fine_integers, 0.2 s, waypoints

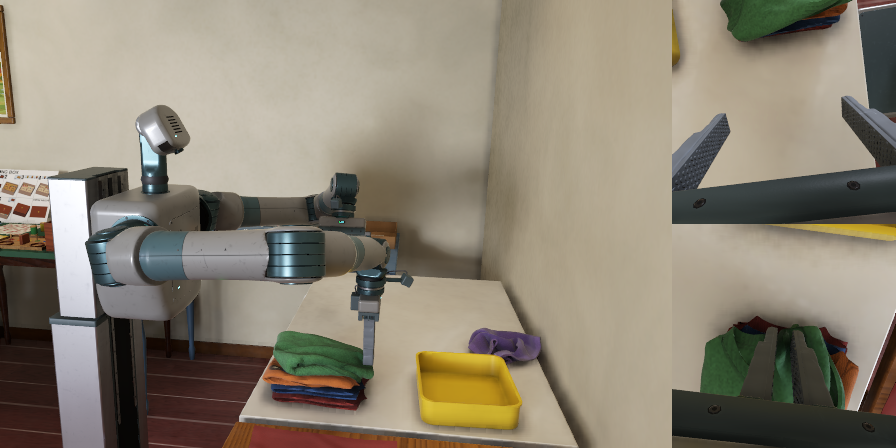R 596 -63 864, 0 0 -100, 0 -100 0, 16. L 497 176 981, 0 -34 -94, -100 0 0, 127. Base. Camera 658 -1308 1472, -11 97 -22, 99 12 2
59613,-6323,86436,-31409,-49,-49,1579,49746,17647,98147,20387,-20301,3599,12694,0,0,0

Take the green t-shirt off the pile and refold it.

59643,-6372,86445,-31410,-44,-43,779,49751,17668,98142,20390,-20302,3589,12694,9,-10,-1
